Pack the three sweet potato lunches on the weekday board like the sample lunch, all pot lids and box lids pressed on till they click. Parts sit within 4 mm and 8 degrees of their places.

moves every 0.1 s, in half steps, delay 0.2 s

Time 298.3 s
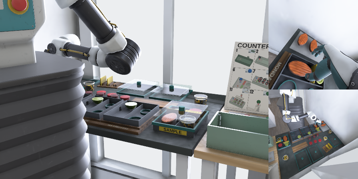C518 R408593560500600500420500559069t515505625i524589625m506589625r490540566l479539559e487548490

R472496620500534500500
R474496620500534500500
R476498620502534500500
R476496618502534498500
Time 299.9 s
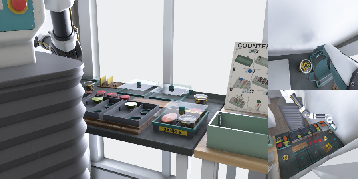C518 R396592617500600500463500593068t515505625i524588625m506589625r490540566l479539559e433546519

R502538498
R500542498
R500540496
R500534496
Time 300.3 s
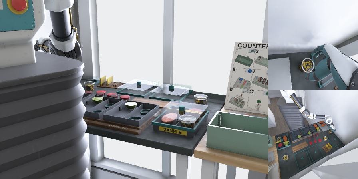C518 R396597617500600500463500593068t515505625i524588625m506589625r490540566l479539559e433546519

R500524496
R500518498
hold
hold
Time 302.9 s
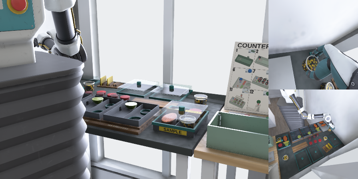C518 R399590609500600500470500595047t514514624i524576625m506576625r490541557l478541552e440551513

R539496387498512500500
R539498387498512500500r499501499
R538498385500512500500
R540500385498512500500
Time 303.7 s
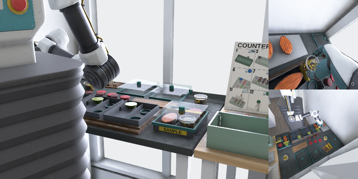C518 R413588570500600501485499599047t515514624i524576626m506576626r490543556l478542551e470559484

R532504408498510498500
R525510426498508498500
R517516447500506500500
R508516467500504500500
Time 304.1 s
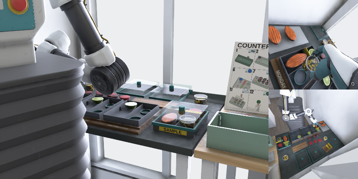C518 R422588547500600500494500600047t515514624i524576626m506576626r490543556l478542551e477559466

hold
R498500496
hold
hold
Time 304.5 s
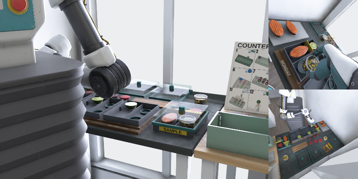C518 R424591539500600501497499600047t515514624i524576626m506576626r490543556l478542551e478558456

hold
R496514500
R494530500
R496542500
R496540500
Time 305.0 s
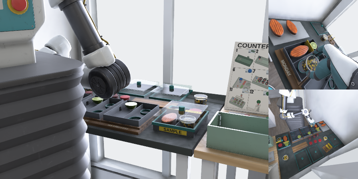C518 R424592540500600500497500600047t515514624i524576626m506576626r490543556l478542551e477558455

R498534498
R498526498
hold
R498506498
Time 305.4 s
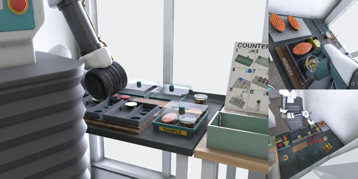C518 R424600540500600500497500600047t514515624i524576625m506576626r490543556l478542551e475559453

hold
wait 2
Rt501507500i500496500m500496499
Rt501500500i500499500m500499500
Rt500498500i500502500m500502500
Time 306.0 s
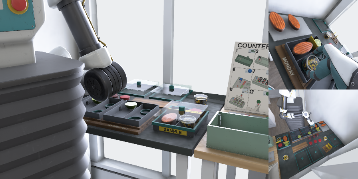C518 R424602540500600500497500600046t514515624i524576626m506576626r490543556l478542551e475559452

Rt500496500i500504500m500504500
Rt500491500i500511500m500511500r500499502l500499501
Rt500491500r501497503l500500503
Rt500496500i500505500m500506500r500498506l500499503
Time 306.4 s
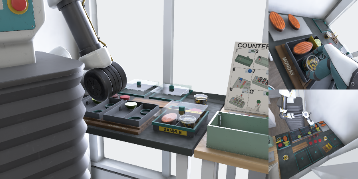C518 R424602539500600500497500600052t515512624i524579626m506579626r490543556l478542551e475559452

Rm501501499r500499504l501498505
R498496500l501498504
R498494500r500500502l500500503
R496488500r500500502l500500502
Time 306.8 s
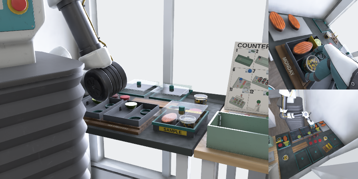C518 R424602539500600500497500600067t515506624i524588626m506588626r490540561l478540555e475559452

R496482500r500500502
R496474500t500501500r500500502l501500501
R498470500r500500502l501500501
R498474500r500500502
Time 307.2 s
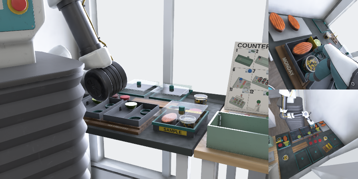C518 R424601539500600500497500600067t515506624i524587626m507588625r490540563l478539558e475559452

R498484500
hold
hold
hold
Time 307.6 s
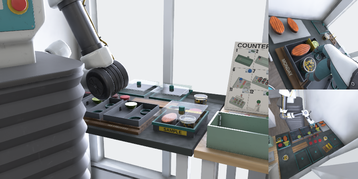C518 R424596539500600500497500600066t515506624i524587626m507588625r490540566l479539559e476559454

R490498505500486500500t500505500i500497499m500495500
R485498511500472500500
R481496515500462500500t500505500i500496500m500495500
R481496515500460500500t500504500m500499500
R481496513500460500500t501513499i499493500m500495499r500501498l500500498
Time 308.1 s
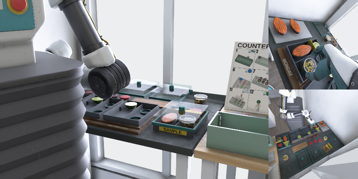C518 R423596540500600500488500599059t515510624i524585625m507584625r490540566l479539559e478558456

R481498513500460500500t500505500i499497500m500497500r500501500l500499500
R481498513500460500500t500497500i500501500m500500501r500500501l500500501
R479498513500460500500i500502500
R479496513500460500500t500495500
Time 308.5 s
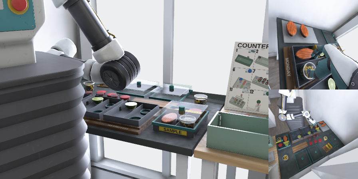C518 R420596543500600500463500593045t515519624i523579625m507579624r490541565l479539558e486554464

R479496515500460500500
R481496515500460500500
R481498515500460500500
R481498515500460500500
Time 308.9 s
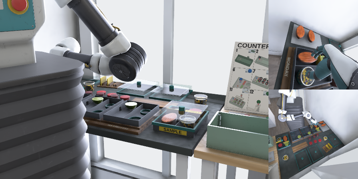C518 R417596546500600500442500582053t515513624i523581625m507581626r490540566l479539560e491549474

R479498515500462500500
R479500515500464500500
R479504513500466502500
R485516511500478500500
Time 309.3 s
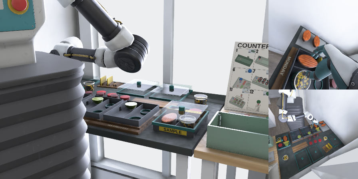C518 R413596549500600500421500561054t515512624i523581625m507581626r490540566l479539560e494544484

R490526507500490500500
R494528500
R496522498
R498512498
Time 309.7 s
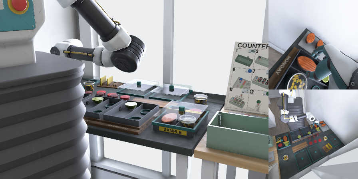C518 R410598551500600500412500548054t515512624i523581625m507581626r490540566l479539560e490546487

R498504500
hold
hold
Ri501501500
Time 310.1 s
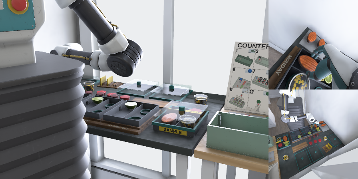C518 R410602551500600500412500548053t515512624i523580625m507581625r490540566l479539560e488549485

Rt500503500i500499500m500499500r500500499
R498500498t500505500i500498500m500498500r500500498l500500498
R498502498r500500497
Rt500503500i500498500m500498500r500500497l501500497
Rt500503500i500498500m500498500
Ri500498500r500501498l500501498
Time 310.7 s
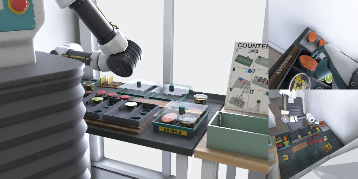C518 R410602551500600500412500548047t515517624i523579625m507578625r490540564l478539558e488549485

Rt500503500i500498500m500498500
R498496502i500498500
R498496504t500503500i500498500m500498500
R498496504i500498500
R498498504i500498500m500498500
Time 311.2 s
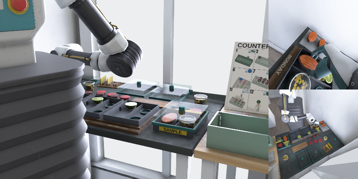C518 R410602551500600500412500548043t515519624i523576625m507576625r490541562l478540556e488549485

hold
Rr500500501l501499501
hold
Rr500500501
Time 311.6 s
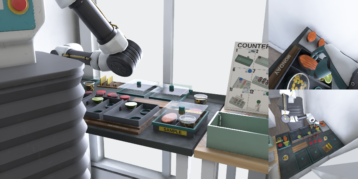C518 R410602552500600500412500548041t515519624i524575625m507575625r490541562l478540556e488549485

Rr500500501l500500501
Rt500499500i500501500m500501500r500500501
R498496498t500496500i500504500m500504500r500500502l500500502
Rt500494500i500505500m500506500r500500502
Rt500495500i500504500r500500502l500500502
hold
Ri500502500m500502500
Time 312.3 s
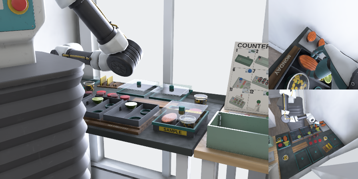C518 R410602552500600500412500548049t515515625i524579625m507579625r490541565l479539559e488548485

Ri500502500
hold
Ri500502500m500502500
R496496498i500503500
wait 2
Ri501503500m500499500
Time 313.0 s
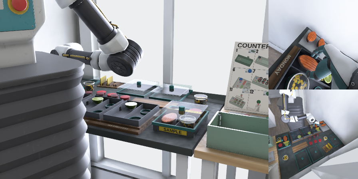C518 R410602552500600500412500548053t515513625i523580625m507582625r490541566l478539560e488548485

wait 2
R498486500
R498474502
R507466514500502500500i500501500
R516468531i500498500
R532478554
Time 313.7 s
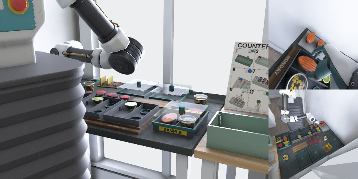C518 R410599552500600500412500548054t515513624i524583625m507581625r490541566l478539560e489547487

R543488569500502500500
R545496573500504500500
R540498565500504500500
R529502550
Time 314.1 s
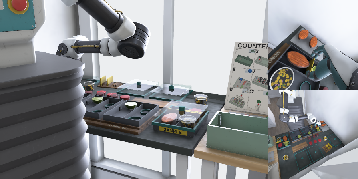C518 R417595563500600500413500549053t515513624i524581625m507581625r490541566l478539560e496536497

R518506535
R509506517
hold
hold
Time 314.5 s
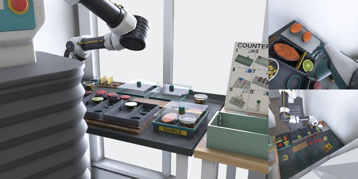C518 R422596571500600500414500550053t515513624i524581625m507581625r490541566l478539560e497531503

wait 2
R498502496t500512500i500488500m500488500
R498508496
R498512496t500511500i499488500m500488500
R498510498t500510500m500495500
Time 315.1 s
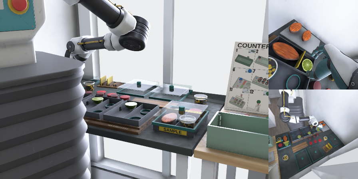C518 R423597572500600500414500550052t515513625i524580625m507580625r490541566l478539560e496531503

R498508498t500503500i500495500m500495500
R498508498t500504500i500496500m500495500
Rt500506498i500496499m500496499l500500499
Rt500503500i500498500m500498500l501500500
